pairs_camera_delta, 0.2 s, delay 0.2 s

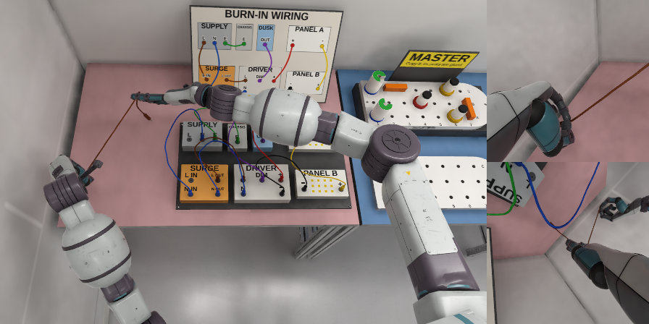R -228 -284 1131, -40 -84 37, -84 50 20, 36, tips 72 128 91, 37 177 120, 6 192 123. L -502 41 1161, 9 20 97, 81 56 -19, 0, tips 25 -49 134, 29 -67 137, 9 -56 78. Base. Camera 1201, 7 -41 -91

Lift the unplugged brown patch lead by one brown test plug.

R: position x=+2 y=-3 z=+0 rotation rx=-0.1 ry=-0.1 rz=+0.5 grip=-15 thumb thumb_x=+0 thumb_y=+0 thumb_z=+0 index index_x=+0 index_y=+1 index_z=-1 middle middle_x=-1 middle_y=-9 middle_z=+10 | L: position x=-6 y=+9 z=+0 rotation rx=-0.1 ry=+0.0 rz=-0.1 grip=+1 thumb thumb_x=+1 thumb_y=-16 thumb_z=-8 index index_x=+1 index_y=+15 index_z=-10 middle middle_x=+0 middle_y=+0 middle_z=+0 | base forward=+0 left=+0 turn_left=+0.0
